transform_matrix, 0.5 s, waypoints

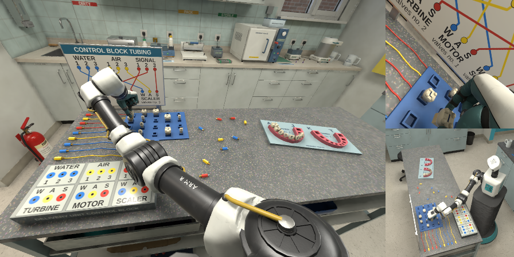R 704 -301 979, -10 -14 -99, 82 -57 0, 13, tips 15 26 124, 16 64 125, 6 44 66, -10 41 58, -21 40 53. Base. Head -46 35. Camera 100 -65 1385, 51 -58 -63, -71 -70 7
matrix: 0.563 0.820 -0.098 0.704 0.808 -0.572 -0.142 -0.301 -0.173 0.001 -0.985 0.979; gripper: 0.013; thumb: 0.015 0.026 0.124; index: 0.016 0.064 0.125; middle: 0.006 0.044 0.066; ring: -0.010 0.041 0.058; little: -0.021 0.040 0.053
base: 0.000 0.000 0.000
head: -0.799 0.618

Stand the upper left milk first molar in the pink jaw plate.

matrix: 0.368 0.928 -0.064 0.663 0.914 -0.373 -0.159 -0.409 -0.171 -0.001 -0.985 0.988; gripper: 0.000; thumb: 0.017 0.044 0.120; index: 0.018 0.048 0.120; middle: 0.006 0.045 0.063; ring: -0.010 0.042 0.056; little: -0.021 0.040 0.052
